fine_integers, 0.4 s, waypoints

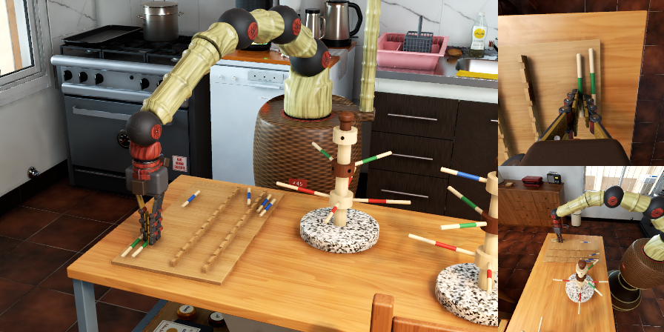R 772 -279 29, 0 0 -100, -12 -99 0, 8. Base. Camera 2093 286 795, -90 -21 -38, -23 97 0
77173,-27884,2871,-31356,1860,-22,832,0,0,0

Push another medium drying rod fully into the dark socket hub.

77092,-27949,3135,-31384,1838,-52,0,0,-1,-4
